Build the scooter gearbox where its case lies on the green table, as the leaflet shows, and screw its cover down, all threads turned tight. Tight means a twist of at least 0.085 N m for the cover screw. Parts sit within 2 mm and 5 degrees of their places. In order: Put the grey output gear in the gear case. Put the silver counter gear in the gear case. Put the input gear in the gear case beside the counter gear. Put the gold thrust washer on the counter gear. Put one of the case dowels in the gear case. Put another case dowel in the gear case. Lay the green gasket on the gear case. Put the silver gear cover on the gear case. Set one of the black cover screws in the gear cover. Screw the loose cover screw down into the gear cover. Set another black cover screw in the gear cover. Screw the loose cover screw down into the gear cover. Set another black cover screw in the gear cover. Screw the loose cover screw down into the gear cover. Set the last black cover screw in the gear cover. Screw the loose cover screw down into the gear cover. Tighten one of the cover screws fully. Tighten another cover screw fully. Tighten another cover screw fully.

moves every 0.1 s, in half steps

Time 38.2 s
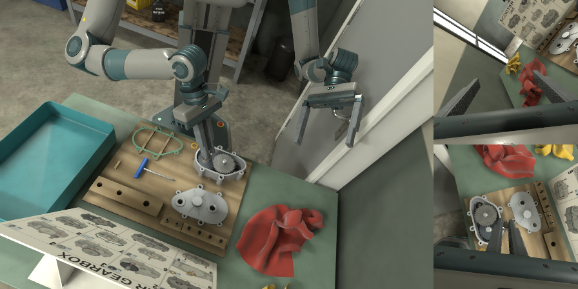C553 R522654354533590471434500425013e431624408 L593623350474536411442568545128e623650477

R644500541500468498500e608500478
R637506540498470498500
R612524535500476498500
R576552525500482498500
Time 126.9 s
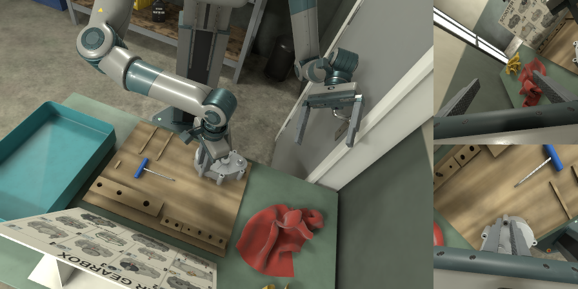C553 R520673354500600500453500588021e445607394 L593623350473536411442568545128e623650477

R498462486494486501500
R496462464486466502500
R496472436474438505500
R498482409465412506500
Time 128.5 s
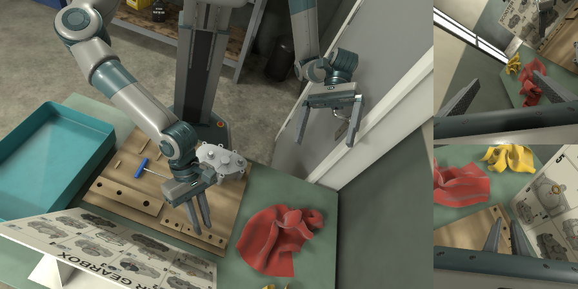C553 R523672304535583457422500437021e437595389 L593623350474536411442568545128e623650477

R500526500
hold
hold
hold
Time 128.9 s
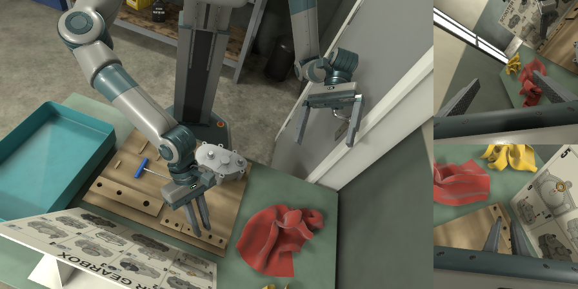C553 R523674304535582456422500437021e438597390 L593623351473536411442568545128e623650477

hold
R498516502
R498534502
R498540502
R496530503
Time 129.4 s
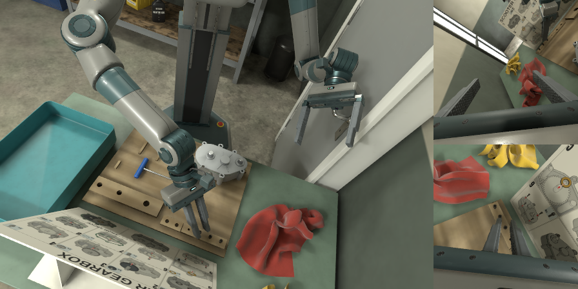C553 R523679304535583456422500437021e440600391 L593623351473536411442568545128e623650477

R496514503
hold
hold
hold
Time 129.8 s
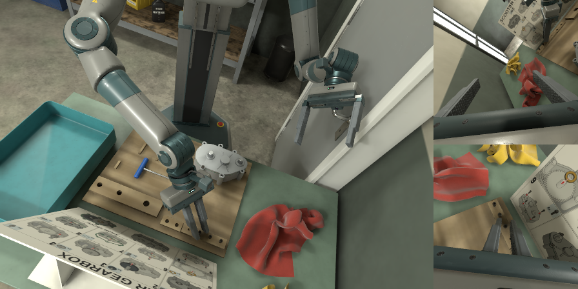C553 R523681304535582456422500437021e440601391 L593623350473536411442568545128e623650477

R500498502500498500479
hold
hold
R498498502
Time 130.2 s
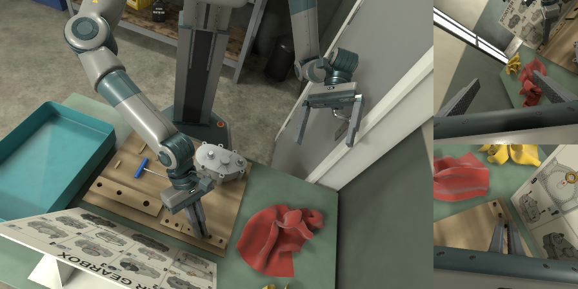C553 R523681304536583456423500436008e440601391 L593623350473536411442568545128e623650477

hold
R498492502e503492495
R498488502
R498480502
R498472502
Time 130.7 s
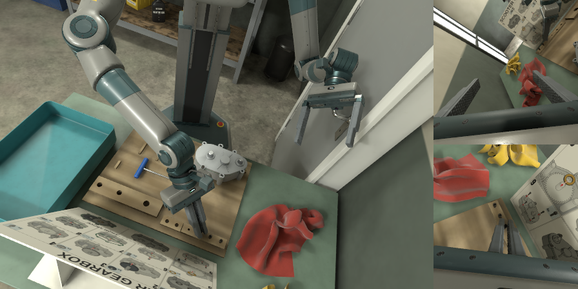C553 R523679304536582456423500436008e440599391 L593623350473536411442568545128e623650477

R498456502
R499440504
R499420508
R503408516
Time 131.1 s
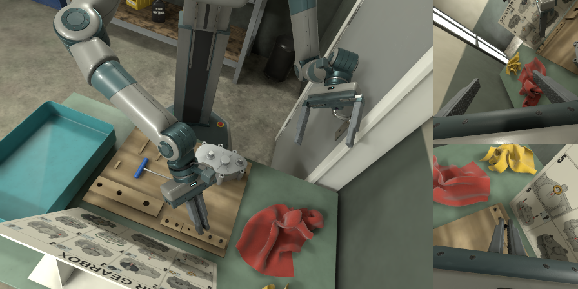C553 R523670304536582456423500437008e437595390 L593623350473536411442568545128e623650477

R511414539500496500500
R522432563500492500500
R533458594502486500500
R541480615502484500500
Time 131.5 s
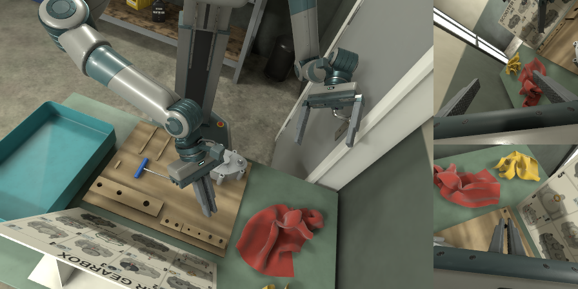C553 R526660314537582457426499433008e431590389 L593623351473536411442568545128e623650477

R546492628502482500500e475506509
R549498633502482500500e481510509
R549498635500482500500e487512508
R549500637502480500500e493516507
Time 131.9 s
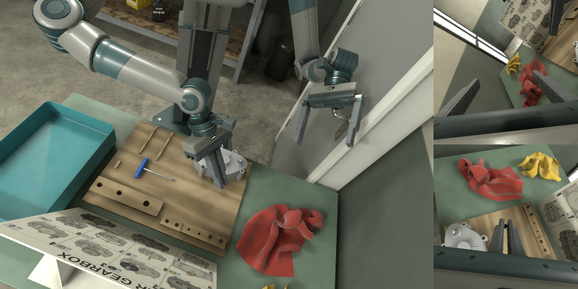C553 R534659335541582461432499426008e427592390 L593623351473536411442568545128e623650477

R549500635500480500500e501518506
R549498635502480500500e505520505
R549498633502482500500e513522506
R549500633502482500500e517524505
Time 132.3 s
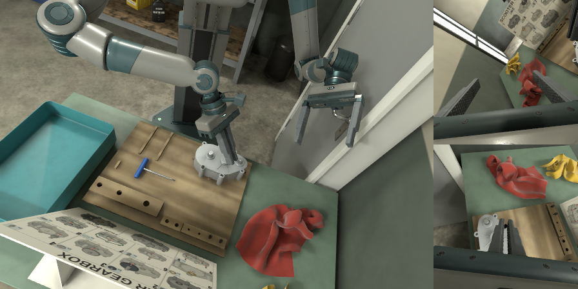C553 R542659356545583466440500420008e428595391 L593623350473536411442568545128e623650477

R542506620500484500500e521526506
R535514601500486500500e519528507
R523528569e516530509
R513538540e510530510
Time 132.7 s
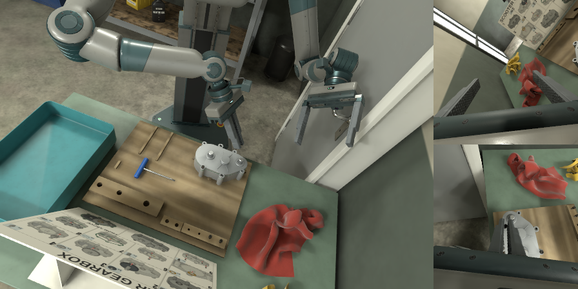C553 R547661370547583469446500416008e431599393 L593623351473536411442568545128e623650477

R506536519e506524509
R501526508500498498500
hold
hold
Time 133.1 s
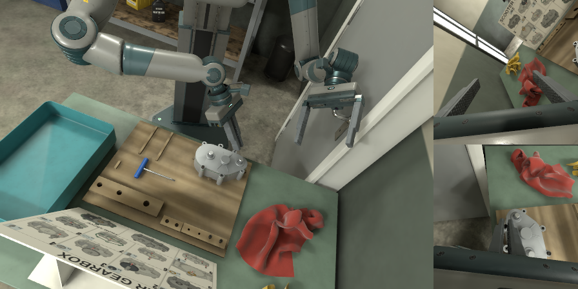C553 R548667372548582470447500415008e431603394 L593623350473536411442568545128e623650477

R498500500500500500500
hold
hold
hold
hold
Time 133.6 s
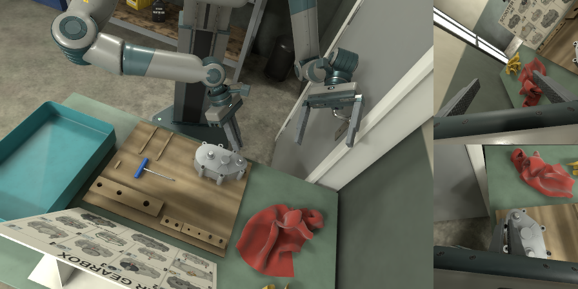C553 R548667372548583470447500415008e431603394 L593623350473536411442568545128e623650477

R498500502
R498502502
R498506502
R498510502
R498510502
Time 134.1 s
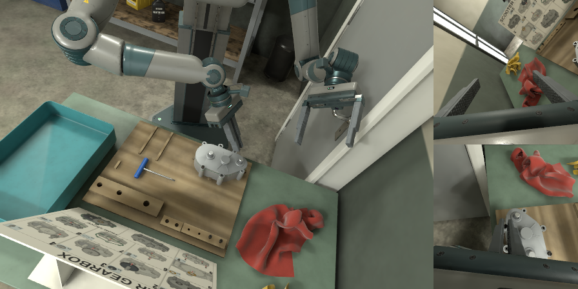C553 R548668372548583470447500415008e431603394 L593623350473536411442568545128e623650477

R498512502
R498510502
R498512502
R498510502
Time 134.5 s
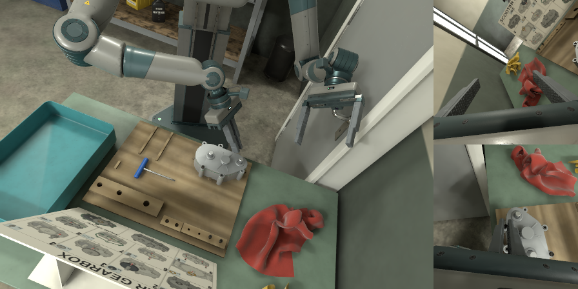C553 R548670372548583470447500415008e432604395 L593623350473536411442568545128e623650477

R498510500
R498510500
R496508501
hold
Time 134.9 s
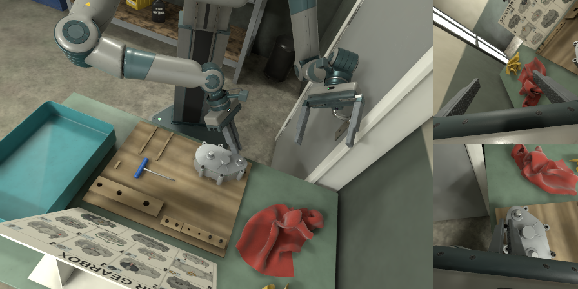C553 R548672372548582470447500415008e432606395 L593623351473536411442568545128e623650477

R498498502
hold
hold
hold
hold
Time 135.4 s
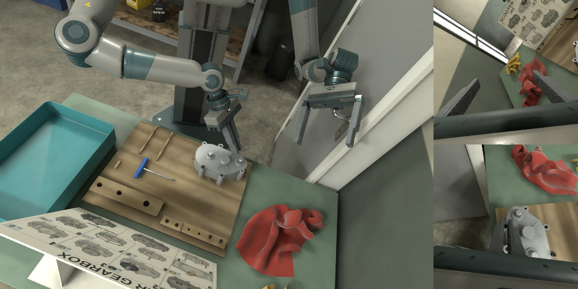C553 R548672372548583470447500415008e432606395 L593623350473536411442568545128e623650477

hold
R498498502500500500510
R498498500500500500508
R498498500501498504500
